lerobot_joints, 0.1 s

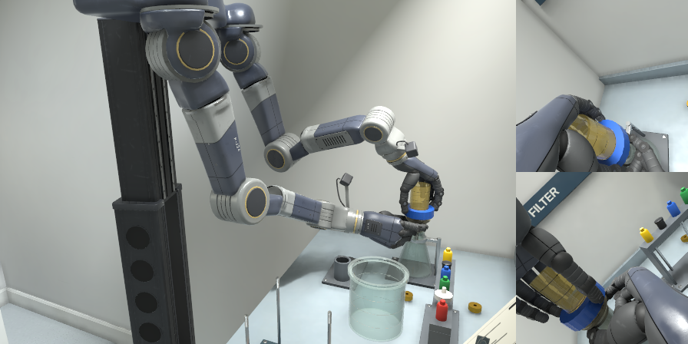R joints -43 21 -18 42 90 60 21, 537 101 142, 82 55 -18, 56 -83 0, 20, tips 15 22 124, 15 71 125, 6 44 64, -10 42 56, -22 41 51. L joints 3 25 -33 85 -15 -83 51, 542 101 187, 0 0 -100, -93 -37 0, 63, tips 16 -9 125, 21 -86 125, 4 -87 125, -12 -81 122, -28 -82 109. Torso joints 750. Base. Camera 337 -882 555, -19 94 -28, 98 19 -4
{"right_j1.pos": -43.3, "right_j2.pos": 21.3, "right_j3.pos": -17.6, "right_j4.pos": 42.4, "right_j5.pos": 90.5, "right_j6.pos": 59.8, "right_j7.pos": 20.6, "right_grip.pos": 21, "right_thumb_x.pos": 14.6, "right_thumb_y.pos": 22.3, "right_thumb_z.pos": 124.2, "right_index_x.pos": 14.8, "right_index_y.pos": 71.3, "right_index_z.pos": 124.6, "right_middle_x.pos": 6.4, "right_middle_y.pos": 43.6, "right_middle_z.pos": 63.8, "right_ring_x.pos": -9.8, "right_ring_y.pos": 41.5, "right_ring_z.pos": 56.3, "right_little_x.pos": -21.8, "right_little_y.pos": 40.7, "right_little_z.pos": 51.4, "left_j1.pos": 2.8, "left_j2.pos": 25.2, "left_j3.pos": -33.2, "left_j4.pos": 85.3, "left_j5.pos": -15.0, "left_j6.pos": -83.3, "left_j7.pos": 51.1, "left_grip.pos": 65, "left_thumb_x.pos": 15.6, "left_thumb_y.pos": -9.0, "left_thumb_z.pos": 124.6, "left_index_x.pos": 21.0, "left_index_y.pos": -86.4, "left_index_z.pos": 125.5, "left_middle_x.pos": 3.8, "left_middle_y.pos": -87.2, "left_middle_z.pos": 124.8, "left_ring_x.pos": -12.1, "left_ring_y.pos": -81.1, "left_ring_z.pos": 121.9, "left_little_x.pos": -27.7, "left_little_y.pos": -82.0, "left_little_z.pos": 109.0, "t1.pos": 749.9, "forward.pos": 0.0, "left.pos": 0.0, "turn_left.pos": 0.0}

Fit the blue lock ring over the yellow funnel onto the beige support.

{"right_j1.pos": -43.2, "right_j2.pos": 21.5, "right_j3.pos": -17.5, "right_j4.pos": 42.1, "right_j5.pos": 90.4, "right_j6.pos": 59.7, "right_j7.pos": 20.7, "right_grip.pos": 5, "right_thumb_x.pos": 16.7, "right_thumb_y.pos": 37.6, "right_thumb_z.pos": 120.8, "right_index_x.pos": 16.6, "right_index_y.pos": 58.0, "right_index_z.pos": 121.7, "right_middle_x.pos": 6.4, "right_middle_y.pos": 44.6, "right_middle_z.pos": 63.1, "right_ring_x.pos": -9.8, "right_ring_y.pos": 43.4, "right_ring_z.pos": 55.6, "right_little_x.pos": -21.7, "right_little_y.pos": 41.5, "right_little_z.pos": 50.6, "left_j1.pos": 12.3, "left_j2.pos": 22.1, "left_j3.pos": -33.8, "left_j4.pos": 89.0, "left_j5.pos": 1.3, "left_j6.pos": -72.2, "left_j7.pos": 18.5, "left_grip.pos": 50, "left_thumb_x.pos": 14.9, "left_thumb_y.pos": -26.2, "left_thumb_z.pos": 122.9, "left_index_x.pos": 20.6, "left_index_y.pos": -76.2, "left_index_z.pos": 125.3, "left_middle_x.pos": 4.3, "left_middle_y.pos": -80.8, "left_middle_z.pos": 124.1, "left_ring_x.pos": -11.9, "left_ring_y.pos": -80.0, "left_ring_z.pos": 121.8, "left_little_x.pos": -27.7, "left_little_y.pos": -82.0, "left_little_z.pos": 109.0, "t1.pos": 749.9, "forward.pos": 0.1, "left.pos": 0.0, "turn_left.pos": 0.0}
